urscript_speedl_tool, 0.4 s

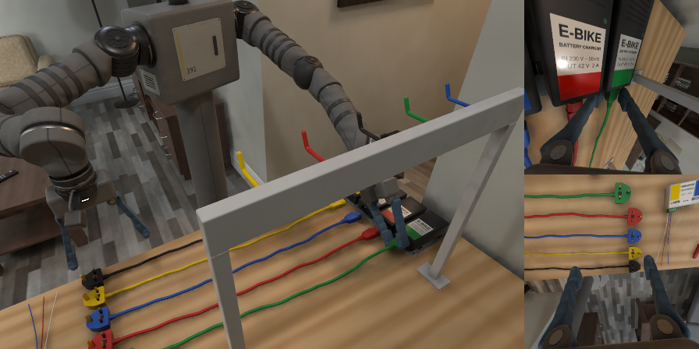R -331 481 417, 0 100 0, -84 0 -54, 124. L 308 632 529, 27 74 -61, 35 -67 -66, 27. Camera 659, -3 60 80, 100 5 0

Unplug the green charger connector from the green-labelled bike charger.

speedl(in_tool([0.000, 0.000, 0.000, 0.00, 0.00, 0.00]), a=5) # right
rq_move(0) # right
speedl(in_tool([-0.023, 0.003, -0.002, -0.03, -0.03, -0.03]), a=5) # left
rq_move(255) # left
